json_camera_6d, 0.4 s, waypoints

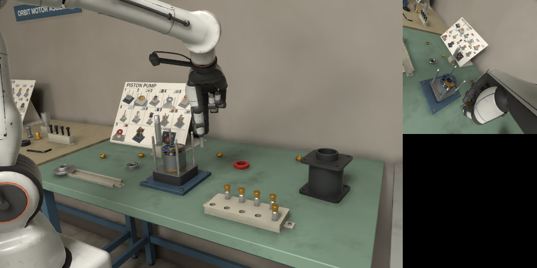R -1 -16 894, 6 96 28, 3 -28 96, 4, tips 22 52 176, 33 76 178, 9 79 178, -15 61 79, -31 60 72. Base. Camera 432, -5 -96 -28
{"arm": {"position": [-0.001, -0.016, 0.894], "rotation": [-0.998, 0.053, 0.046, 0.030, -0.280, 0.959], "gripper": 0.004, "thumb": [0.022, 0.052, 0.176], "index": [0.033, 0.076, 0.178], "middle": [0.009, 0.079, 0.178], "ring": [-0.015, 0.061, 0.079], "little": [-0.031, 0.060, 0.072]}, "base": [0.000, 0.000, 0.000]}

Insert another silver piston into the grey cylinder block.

{"arm": {"position": [-0.065, -0.041, 0.984], "rotation": [-0.998, 0.052, 0.046, 0.028, -0.294, 0.955], "gripper": 0.000, "thumb": [0.022, 0.063, 0.173], "index": [0.032, 0.071, 0.176], "middle": [0.009, 0.073, 0.175], "ring": [-0.015, 0.061, 0.079], "little": [-0.030, 0.059, 0.072]}, "base": [0.000, 0.000, 0.000]}
